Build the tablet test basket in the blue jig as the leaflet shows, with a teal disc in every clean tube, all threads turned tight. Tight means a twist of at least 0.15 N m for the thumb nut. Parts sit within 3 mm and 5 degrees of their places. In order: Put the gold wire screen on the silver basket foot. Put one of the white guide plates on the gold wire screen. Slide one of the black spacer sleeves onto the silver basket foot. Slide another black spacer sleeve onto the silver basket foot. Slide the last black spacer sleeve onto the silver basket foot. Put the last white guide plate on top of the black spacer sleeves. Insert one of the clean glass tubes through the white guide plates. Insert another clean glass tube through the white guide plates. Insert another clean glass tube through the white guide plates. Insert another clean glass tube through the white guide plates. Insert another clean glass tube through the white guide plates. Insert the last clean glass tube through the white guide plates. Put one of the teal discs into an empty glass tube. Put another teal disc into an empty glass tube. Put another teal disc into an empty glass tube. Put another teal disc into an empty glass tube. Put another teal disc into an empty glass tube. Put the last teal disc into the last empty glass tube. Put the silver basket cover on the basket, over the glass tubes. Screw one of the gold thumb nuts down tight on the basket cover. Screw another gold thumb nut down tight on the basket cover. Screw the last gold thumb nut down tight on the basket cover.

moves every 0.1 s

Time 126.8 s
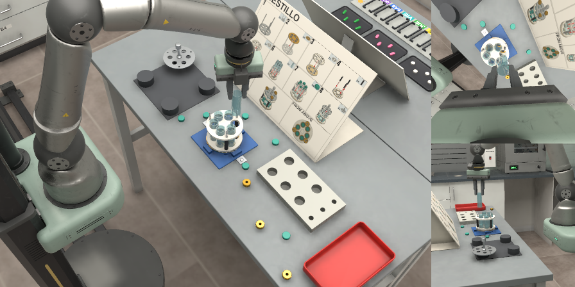C555 R514747462500600500599500514025e439651427

R499524500
R500511499
R500503500
R500500500
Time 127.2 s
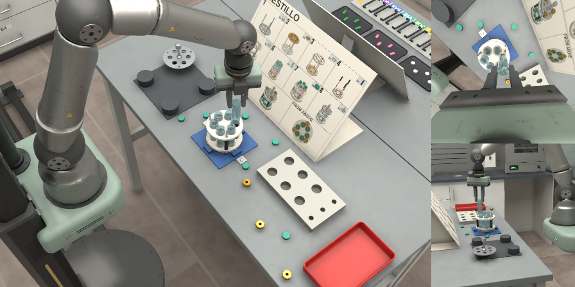C555 R514754462500600500599500514025e442652428

hold
hold
hold
R500502500
R500504500
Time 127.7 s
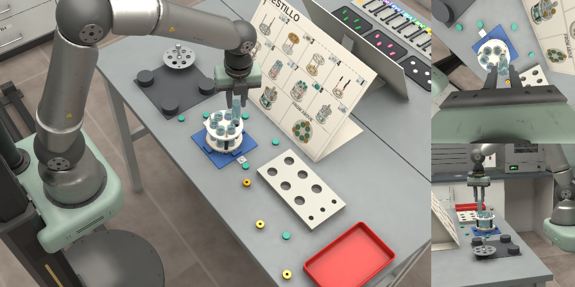C555 R514754462500600500599500514025e442652428

R500505499
R499505499
R500504500
R500504500
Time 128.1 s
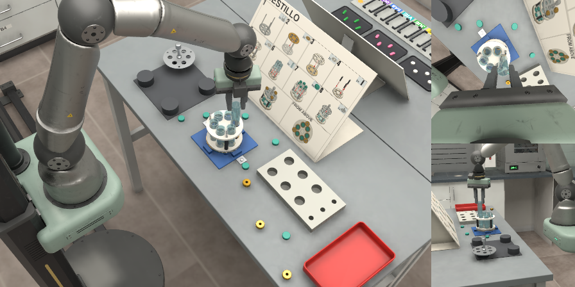C555 R514756462500600500599500514025e443653428

R500504500
R500504500
hold
hold
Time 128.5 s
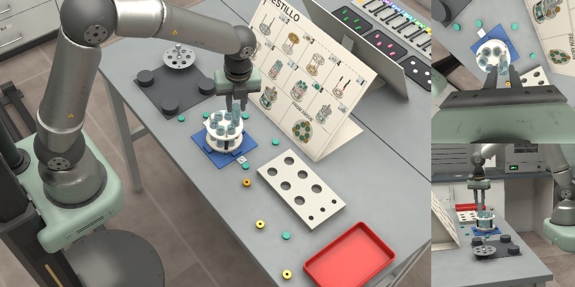C555 R514758462500600500599500514025e443653428

hold
R500506500e504502497
R500514500
R500521500
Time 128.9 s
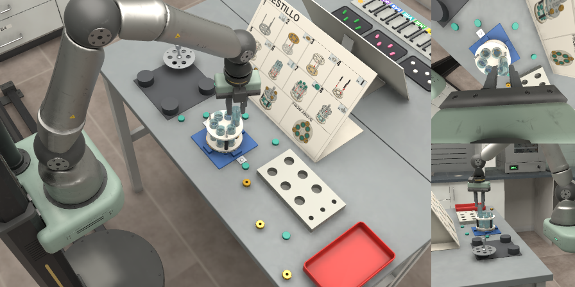C555 R514762462500600500599500514025e445654427

R500524501
R500521500
R500516500500500499500
R499511500
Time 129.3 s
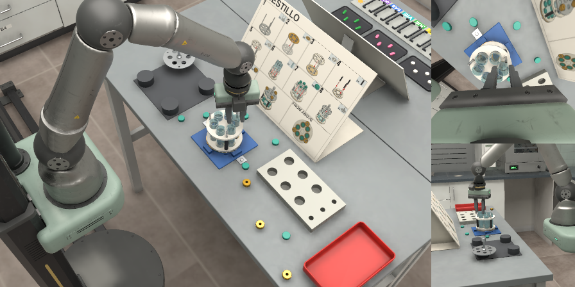C555 R513770462500600500599500514025e450656428

R500508500
R500504500
hold
R500500500
hold
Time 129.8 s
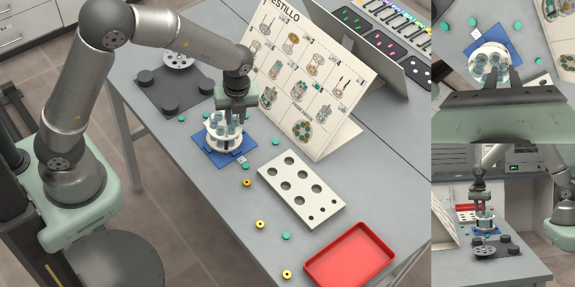C555 R513772462501600500599499514025e451657429

R500500500500500500510
R500500500500500500506
hold
hold
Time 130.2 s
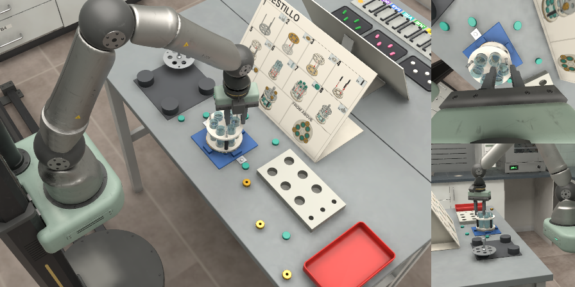C555 R513772462501600500599499514031e451657429

hold
hold
R500492500
R500483500
R501472497500499500500
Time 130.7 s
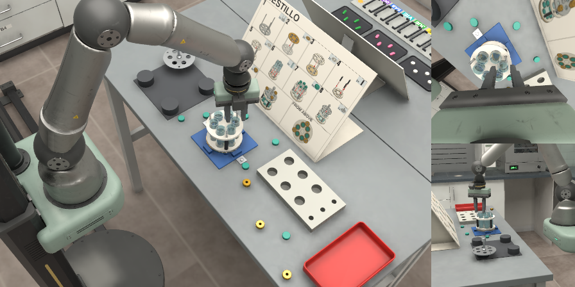C555 R514767462501600500599499514031e449656428

R502467492500498500507
R506478480500494500500
R511495468500490501500
R513515464500489501500
